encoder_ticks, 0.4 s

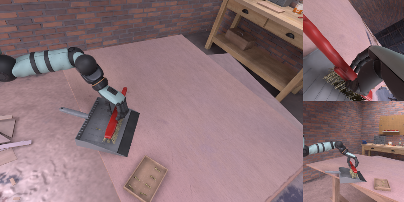R joints 13 9 97 62 -56 -46, 423 -269 907, -13 -27 -95, 78 -62 7, 30, tips 15 24 124, 22 68 125, 5 69 125, -12 65 122, -32 64 109. Torso joints 377. Base. Camera 222 -725 1536, 44 53 -72, 85 -51 15
2198,2152,3156,2754,1412,1520,30,15,24,124,22,68,125,5,69,125,-12,65,122,-32,64,109,377,0,0,2048

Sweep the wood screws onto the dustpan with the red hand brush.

2135,2184,3193,2829,1385,1411,15,19,63,108,20,46,118,5,55,119,-11,59,120,-32,64,109,377,0,0,2048
